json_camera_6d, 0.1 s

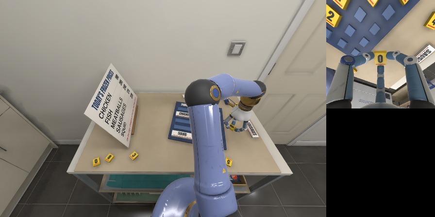R 380 99 731, 1 70 71, 100 -2 1, 31, tips 0 -25 146, 20 11 146, -19 11 145. Base. Camera 681, 0 -70 -71
{"arm": {"position": [0.380, 0.099, 0.731], "rotation": [-0.022, -0.709, 0.705, 1.000, -0.019, 0.011], "gripper": 0.031, "thumb": [0.000, -0.025, 0.146], "index": [0.020, 0.011, 0.146], "middle": [-0.019, 0.011, 0.145]}, "base": [0.000, 0.000, 0.000]}

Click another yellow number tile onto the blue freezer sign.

{"arm": {"position": [0.364, 0.071, 0.766], "rotation": [0.338, -0.673, 0.658, 0.941, 0.238, -0.240], "gripper": 0.016, "thumb": [0.000, -0.018, 0.144], "index": [0.011, 0.004, 0.141], "middle": [-0.013, 0.008, 0.143]}, "base": [0.000, 0.000, 0.000]}
